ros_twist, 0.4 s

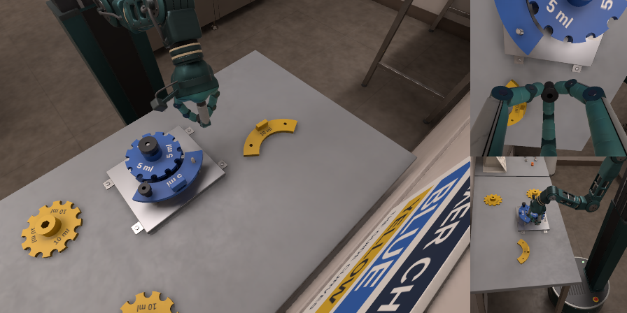R 451 -7 115, 0 1 -100, -93 36 1, 17, tips 0 -16 150, 16 9 151, -14 8 150. Base. Camera 811 -195 575, -42 32 -85, 65 76 -3

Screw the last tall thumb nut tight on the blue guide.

twist: {linear: {x: 0.111, y: -0.151, z: 0.002}, angular: {x: -0.01, y: 0.00, z: 0.05}}
gripper: {position: 0.021}
thumb: {thumb_x: 0.000, thumb_y: 0.000, thumb_z: 0.000}
index: {index_x: 0.000, index_y: 0.000, index_z: 0.000}
middle: {middle_x: 0.000, middle_y: 0.000, middle_z: 0.000}
cmd_vel: {linear: {x: 0.000, y: 0.000}, angular: {z: 0.000}}
